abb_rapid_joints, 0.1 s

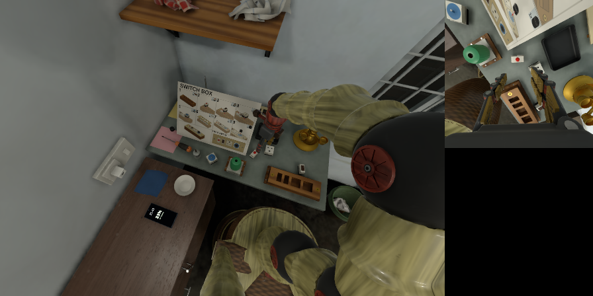R joints -16 -12 45 103 0 44 135, 445 117 149, 0 -1 -100, 88 -48 0, 60. Torso joints 214. Base. Camera 35 208 855, 44 12 -89, 26 -97 0
MoveAbsJ [-15.9,-11.5,44.8,103.0,-0.4,43.6,134.8], vmax, fine, tool0;
g_MoveTo 59.9;
Set_torso [213.5];
Set_base [0.0,0.0,0.0];

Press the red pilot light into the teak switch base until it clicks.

MoveAbsJ [-17.2,-8.9,46.5,101.9,-0.4,40.3,136.2], vmax, fine, tool0;
